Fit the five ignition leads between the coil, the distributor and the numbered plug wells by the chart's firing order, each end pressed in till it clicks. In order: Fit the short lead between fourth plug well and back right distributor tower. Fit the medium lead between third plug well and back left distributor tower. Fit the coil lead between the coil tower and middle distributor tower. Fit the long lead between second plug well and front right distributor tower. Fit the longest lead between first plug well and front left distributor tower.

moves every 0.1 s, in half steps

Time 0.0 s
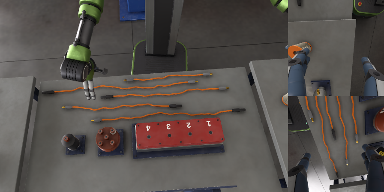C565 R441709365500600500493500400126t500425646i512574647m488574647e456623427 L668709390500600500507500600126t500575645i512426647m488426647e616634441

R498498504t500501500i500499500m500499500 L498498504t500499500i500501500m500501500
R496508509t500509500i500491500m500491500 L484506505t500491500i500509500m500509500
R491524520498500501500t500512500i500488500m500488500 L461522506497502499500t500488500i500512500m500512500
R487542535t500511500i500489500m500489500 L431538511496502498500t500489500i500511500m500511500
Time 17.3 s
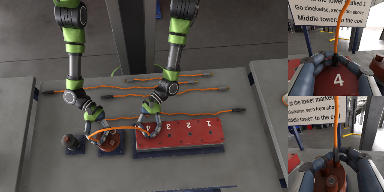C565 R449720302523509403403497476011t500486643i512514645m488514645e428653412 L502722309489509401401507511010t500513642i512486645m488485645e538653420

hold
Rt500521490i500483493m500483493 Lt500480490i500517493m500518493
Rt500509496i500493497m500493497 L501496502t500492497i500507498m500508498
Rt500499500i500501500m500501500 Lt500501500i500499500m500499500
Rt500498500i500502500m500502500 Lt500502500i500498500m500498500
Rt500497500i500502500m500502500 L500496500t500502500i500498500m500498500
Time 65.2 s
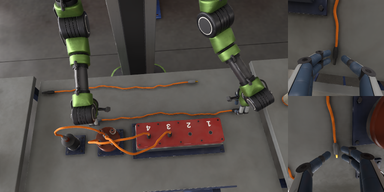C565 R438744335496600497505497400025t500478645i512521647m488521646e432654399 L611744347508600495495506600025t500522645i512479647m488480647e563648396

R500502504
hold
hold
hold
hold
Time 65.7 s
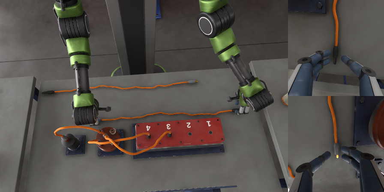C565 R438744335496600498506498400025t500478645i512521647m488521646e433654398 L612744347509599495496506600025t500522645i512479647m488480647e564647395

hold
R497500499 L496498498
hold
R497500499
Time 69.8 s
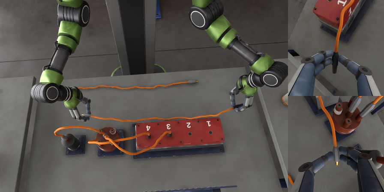C565 R432724332530589467463479409011t500486643i512515646m488515645e428657418 L601725341486590459452530582010t500513644i512486646m488485646e558653411

R502456485478530466500 L452452469472472530500
R507464481477530467500 L447456465472472530500
R511470481477528467500 L441460464473474532500
R516472480477528467500 L436460463473476532500t500474486i500523489
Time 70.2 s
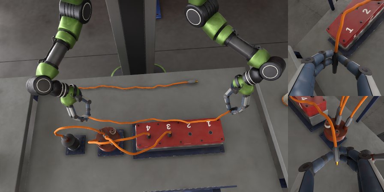C565 R433717328540576449443477421011t500486643i512515646m488515645e430657423 L591717334479578441433532567010t500513644i512486646m488485646e555655415

R519474481476528466500 L430462464472476534500
R523476480476528466500 L428464465472478534500
R523478480474526467500 L426468466471478533500
R526480481473526465500 L424472466469480534500
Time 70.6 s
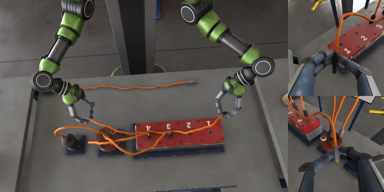C565 R437713324543561434428479434011t500486643i512515646m488515645e432657427 L580711327475564428420528553010t500513644i512486646m488485646e550656419

R526482481471524466500 L422478467469480534500
R526486481471524466500 L421482465468480535500
R525490479470524467500 L421488465467482533500
R526496481470522467500 L419494466466482532500
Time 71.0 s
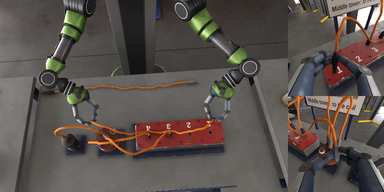C565 R442710320543541420417484447011t500486643i512515646m488515645e433657431 L567708321473546415410520539010t500513644i512486646m488485646e544657424

R524502482468522468500 L418500469466482532500
R524506482468522468500t500522489i500478489m500479490 L420504471464482530500
R522510486469522470500 L423510473464484530500
R520514487470522472500 L429516474466484529500
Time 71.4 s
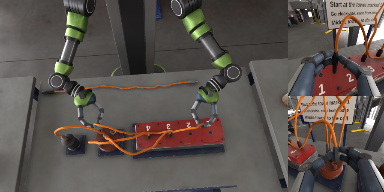C565 R446711317538519410409492459011t500486643i512515646m488515645e433657432 L555708315476524406404511527010t500513644i512486646m488485646e541657428

R517516489475520476500 L439520479471486526500
R513516491478516481500 L451522484477488520500
R508510497487510487500 L469516492486492511500
hold
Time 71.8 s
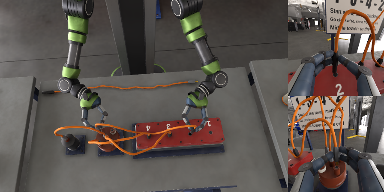C565 R448713315532505405405497468011t500486643i512515646m488515645e431657429 L547711312480510403402504520010t500513644i512486646m488485646e541657427

hold
L498500504498500501500
L499498503
hold
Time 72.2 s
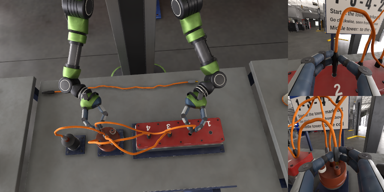C565 R448713315532505405405498468011t500486643i512515646m488515645e431657429 L547711312481509402402503520010t500513644i512486646m488485646e541657427

hold
hold
hold
R501498502 L500500504t500475487i500524488m500524488
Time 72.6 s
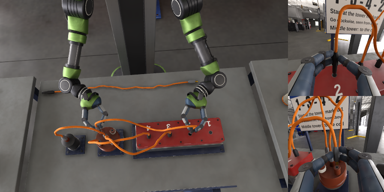C565 R448713315532505405405498468011t500486643i512515646m488515645e431657429 L547711312481510402402503520010t500513644i512486646m488485646e542657427

hold
hold
hold
hold
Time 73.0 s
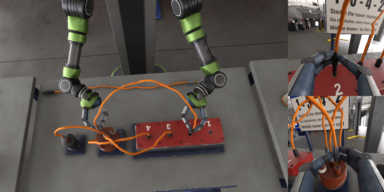C565 R448713315532505405405498468011t500486643i512515646m488514645e431657429 L547711312480509402402503520010t500513644i512486646m488485646e542657427

hold
hold
hold
hold
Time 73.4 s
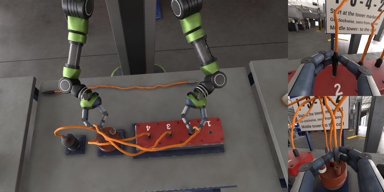C565 R448713315532505405405498468011t500486643i512515646m488514645e431657429 L547711312480510402402503520010t500513644i512486646m488485646e542657427

hold
hold
hold
hold
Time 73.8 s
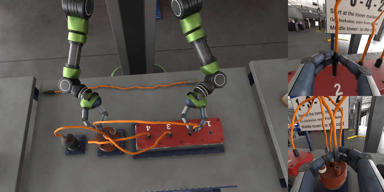C565 R448713315532505405405498468011t500486643i512515646m488514645e431657429 L547711312480510402402503520010t500513644i512486646m488485646e542657427

hold
Rt500521490i500477489m500478489
hold
hold
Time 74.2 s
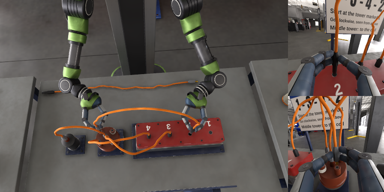C565 R448713315532505405405498468011t500486643i512514646m488514645e431657429 L547711312480510402402503520010t500513644i512486646m488485646e542657427

hold
hold
hold
hold
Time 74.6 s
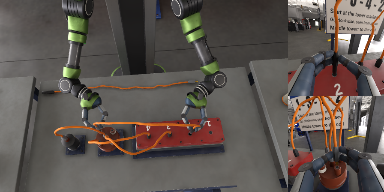C565 R448713315532505405405498468011t500486643i512514646m488514645e431657429 L547711312480510402402503520010t500513644i512486646m488485646e542657427

hold
hold
hold
hold
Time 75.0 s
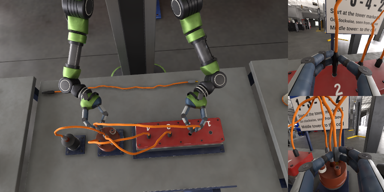C565 R448713315532505405405498468011t500486643i512514646m488514645e431657429 L547711312480510402402503520010t500513644i512486646m488485646e542657427

hold
hold
hold
hold
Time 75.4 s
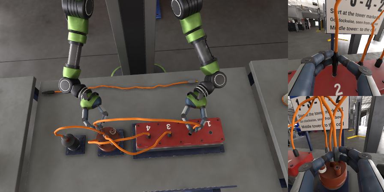C565 R448713315532505405405498468011t500486643i512514646m488514645e431657429 L547711312480510402402503520010t500513644i512486646m488485646e542657427

hold
Lt500475488
R501500502497500499500 L498500501
R501506502492500498500 L498504501499500498500
R501512502489500498500 L498508501
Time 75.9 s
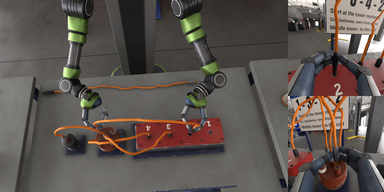C565 R448713315532504405405498468011t500486643i512514646m488514645e431657428 L547711312480509402402503520010t500513645i512486646m488485646e542657426

R500516500491500496500 L498512501
R500516500 L498514501
R501518497 L499516498
R501518497 L498516497
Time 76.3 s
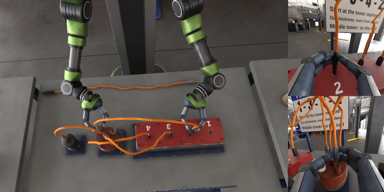C565 R448715315532499405405498468011t500486643i512514646m488514645e430657424 L547713312481509402402504520010t500513645i512486646m488485646e542657425

R501514497 L499514498
R500512500 L500512500
R501506502
hold
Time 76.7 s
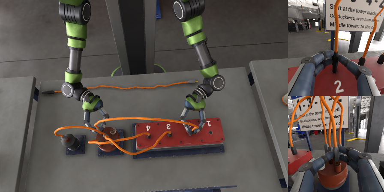C565 R448718315532499405405498468011t500486643i512514646m488514645e429657421 L547716312481509402402504520010t500513645i512486646m488485646e543657423

hold
hold
R500504500 L498508501
R500506500 L498516501
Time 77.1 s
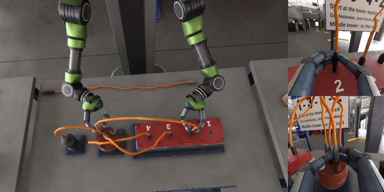C565 R448718315532499405405498468011t500486643i512514646m488514645e429657421 L547716312481509402402504520010t500513645i512486646m488485646e544657423

R501508502 L498524501
R499512503 L499526503
R499514503 L499528503
R500518500 L499526503500500500500
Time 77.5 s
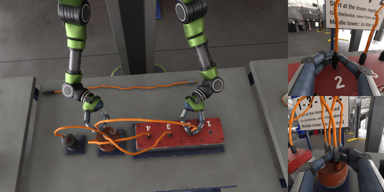C565 R448719315532499405405498468011t500486643i512514646m488514645e429657419 L547720312480508402402504520010t500513645i512486646m488485646e545656419

R501518502 L498526501
R501522502 L499528503
R501526502 L498532501t500472484i500522490m500522490
R500528500 L500528500
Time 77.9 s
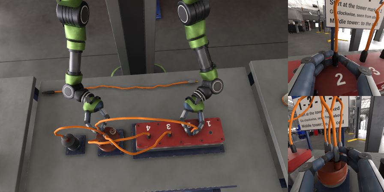C565 R448721315532498405405498468011t500486643i512514646m488514645e428657416 L547722312480507402402505520010t500513644i512486646m488485646e547656416

R500526500t500525487i500479491m500481492 L498524501
R501518502 L498516501
R501510502 L498510501
R500502500 L498502501
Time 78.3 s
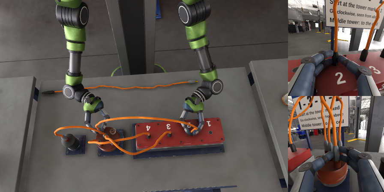C565 R448721315532497405405498468011t500486643i512515646m488514645e428657415 L547723312480507402402505520010t500513644i512485646m488485646e548655414

R500496500 L498496501
R500492500 L498492501
hold
hold
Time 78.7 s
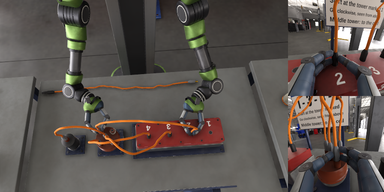C565 R448721315532500405405498468011t500486643i512515646m488514645e428657418 L547723312481509402402504520010t500512644i512486646m488485646e546656417

hold
hold
R499498503500500500500 L499498503500500500500
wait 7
Rt500523488i500480491 Lt500474486i500521490m500522490
Rt500511495i500490496m500490496 L499496503t500487494i500511496m500511496
R498496501t500499500i500500501m500500501 L499494503t500501500i500500501m500500501
